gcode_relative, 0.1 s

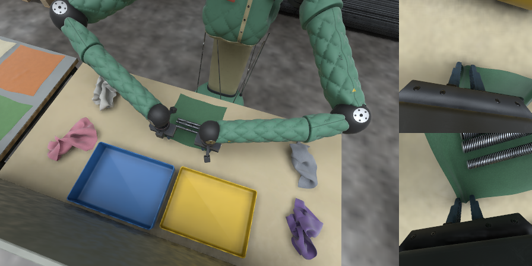R 706 -151 13, 0 0 -100, 1 100 0, 21. L 707 58 13, -1 0 -100, -1 -100 0, 20. Base. Camera 988 84 847, -39 -9 -92, -31 95 4

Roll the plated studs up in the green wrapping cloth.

T1 G91 G1 X0.0 Y0.8 Z0.0 A0.0 B0.0 C0.0 S14.8
T2 G91 G1 X-0.7 Y-0.9 Z0.0 A0.0 B0.0 C0.0 S14.5
